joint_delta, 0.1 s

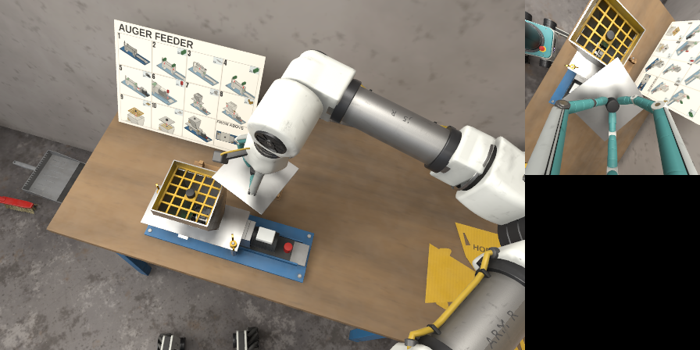R joints 92 60 -87 118 -98 81 -105, 484 -186 275, 27 8 -96, 93 -30 23, 21, tips 0 -17 199, 14 8 199, -15 9 199. Torso joints 447. Base. Camera 132 -150 933, 46 -7 -89, -6 -100 4

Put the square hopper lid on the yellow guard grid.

R502408496520490476493485t500510497i486491494m514493495 T501
